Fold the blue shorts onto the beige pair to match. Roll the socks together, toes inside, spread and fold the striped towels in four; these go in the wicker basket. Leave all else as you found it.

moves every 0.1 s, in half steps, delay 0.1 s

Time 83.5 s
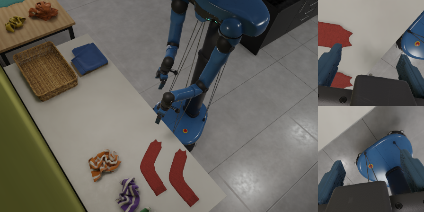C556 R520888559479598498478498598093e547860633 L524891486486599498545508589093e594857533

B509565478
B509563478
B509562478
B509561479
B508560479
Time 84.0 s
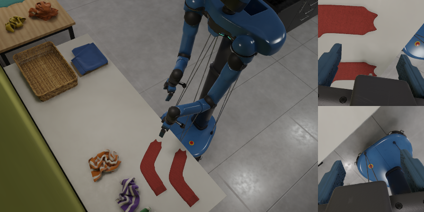C556 R534888534479598500487498599093e567860605 L532891461486599499553508584093e605857501

B508559479
B508558480
B508557481
B507555481
B507552481
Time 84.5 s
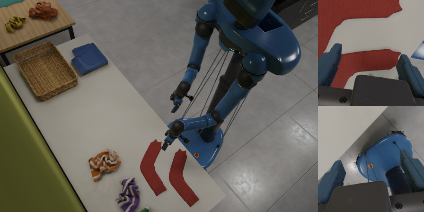C556 R545888510479598501495498600093e583860578 L536891437486599500559508580093e613857472

B507550482
B507549483
B506548484
B506546484
B506543485
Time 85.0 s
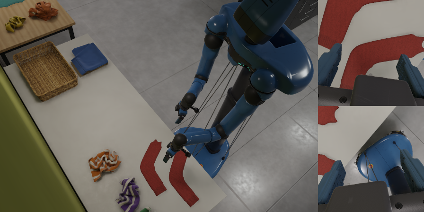C556 R552888489479598503502498600093e595860555 L539891417486599501565508576093e617857446

B506541486
B505539487
B504537487
B504534488
B504532489
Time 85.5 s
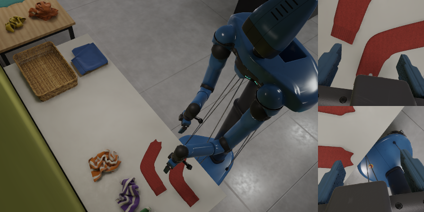C556 R557888471479598504507498600093e604860535 L540891400486599502569508572093e620857425

B504530490
B504527490
B503524491
B503522493
B502519494
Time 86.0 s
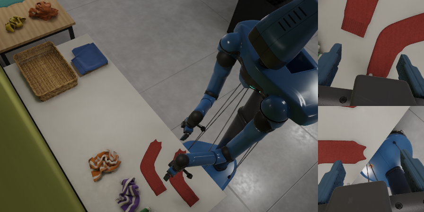C556 R560888458479598505511498599093e609860520 L540891388486599502572508569093e621857410

B502516494
B502514495
B502511496
B501508497
B500505498
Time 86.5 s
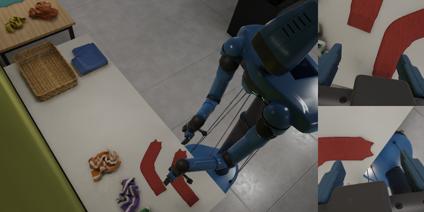C556 R562888452479598505513498599093e612860513 L540891382486599503573508568093e621857402

hold
hold
hold
hold
hold
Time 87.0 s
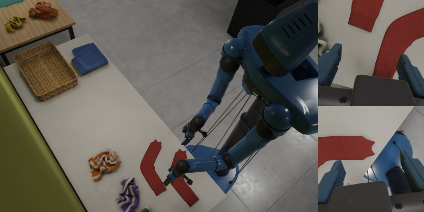C556 R562888451480598505513498599093e612860511 L540891382486599503573508568093e622857401

hold
hold
hold
hold
R492506502500502498500 L498504500500492500500
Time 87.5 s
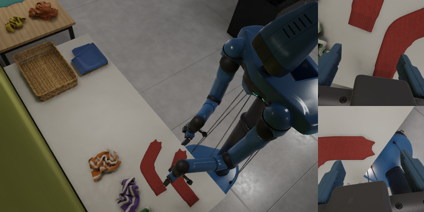C556 R562888451480598505513498599093e612860511 L540891381487599503573508568093e622857401

R482512503500504498494 L494510499500484498494
R474520505497504496500 L490518500502478498500
R467524507497506496489 L487522498502472498489
R463526507497506496500 L489524498502468498500
R464526505497506496484 L490524500502466498495
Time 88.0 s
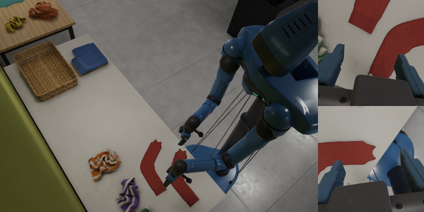C556 R557892452482598505517499599093e612860510 L538895381488599501561507579081e620857401

R465528507497506496500 L490522500502466498500
R465528507497506496495 L488522500502468498495
R465526507497508496500 L488524500502468498500
R465526507497508494495 L487524498502468498495
R465526507497506494500 L487522498502468498500
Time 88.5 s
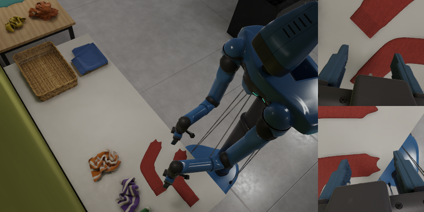C556 R546900454487599503523500597072e609860507 L535902381490600499533504594071e617856401

R462526505497506496495 L488522500502466498495
R465526507497506496500 L490524500502468498500
R465526507497506496495 L490524500500468498495
R465526507497506496500 L488522500500468498500
R465526507497506496495 L488522500502468498495
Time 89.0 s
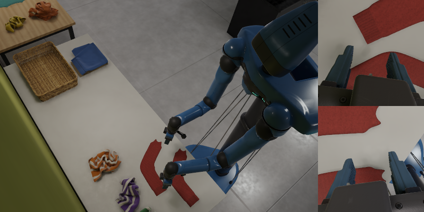C556 R536907456492600501529502596057e604859504 L532909381493600498502502600057e613854400

R465526507497508496500 L490524500502468498500
R464528505497508496496 L490524500502466498496
R464528505497506496500 L488524500502466500500
R467532507497506496500 L488530500502468498500
R471550506499506496500 L487548498504470497500
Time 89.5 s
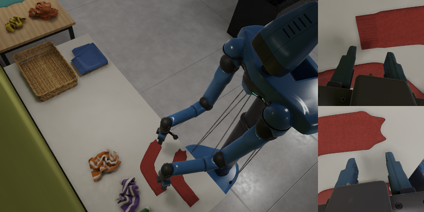C556 R526915457496600499536503593048e596858501 L529916381496600498470501595048e609853400

R476566503501506496500 L489564498504472497500
R484562501503506495500 L491560498504476497500
R490546502 L494548499502484498500
R496530501 L496532501500492500500
R500520502 L500520500
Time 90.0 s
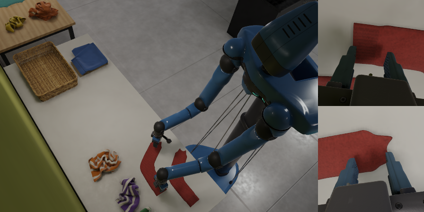C556 R520930458500600500540500592048e588856497 L526930381500600500448500585048e600848398

R502516500 L502516502
R500516500 L500516500
R500518500 L500516500
R500516500 L500516500
R500508500 L500510500
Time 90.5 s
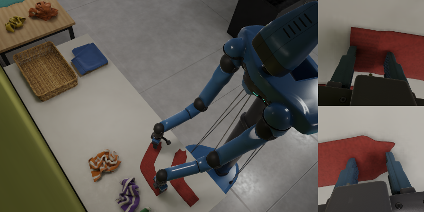C556 R520936458500600500540500592048e587855496 L526936381500600500447500585048e598847397

R500502500500502500497 L500502500500500500497
L502502500500500500496
L502504500502500500508
R500502500500500500508
hold
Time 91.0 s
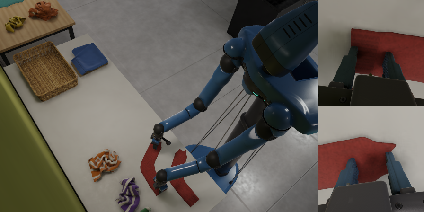C556 R520937458500600500541501591045e587855496 L525937381500600500447500585044e597846397

hold
hold
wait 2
R500502500502500500492 L500502502500500500492
R500502498502500500490 L498502502500500500490
R499502496500500498490 L498502502500500500490
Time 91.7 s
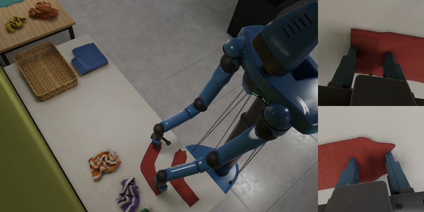C556 R520937458500600500541500591045e587855496 L525937381500600500447500585046e597846397

L499502504
R500502498 L499502504
R500502498 L499502504500500500490
R499502496 L499502504500500500490
R499500496 L498502502500500500490
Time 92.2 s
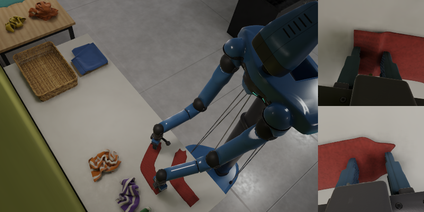C556 R520937458500600499541500591045e586855496 L525937382500600500447500585036e597846397

R499500496 L498502502
R500502498500498500490 L498502502502500498490
R498500498500500500490 L498502502502500500490
R498500498502500500490 L498502502500500500492
R500502498502500500490 L500502502500500500492
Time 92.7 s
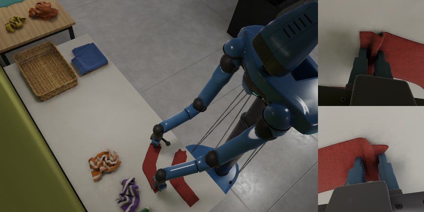C556 R520937457500600499541500591026e586855495 L524937382500600500447500585016e596846397

R500502498500500500492 L500502502500500500495
R500500500500500500492
R500500502500500500495
hold
hold
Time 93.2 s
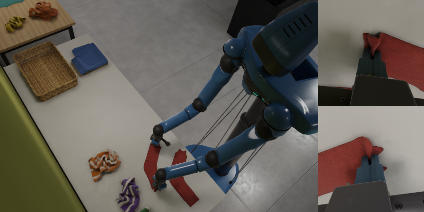C556 R520937457500600500541500591004e585855495 L524937383500600500447500585004e596846398

hold
R500502500
R498502498
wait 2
R500502500
hold
R500500500 L502498500
R500486498 L502484502
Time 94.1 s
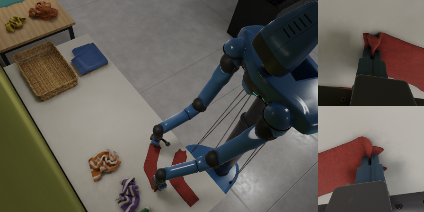C556 R519937456500600500541500591004e585855495 L524937383500600500447500585004e596846398

R501466496 L502466502
R503444493500498500500 L507446503
R507430493 L509430504500498500500
R512428487500498500500 L515428501
R514430479500496500500 L521430494500496498500
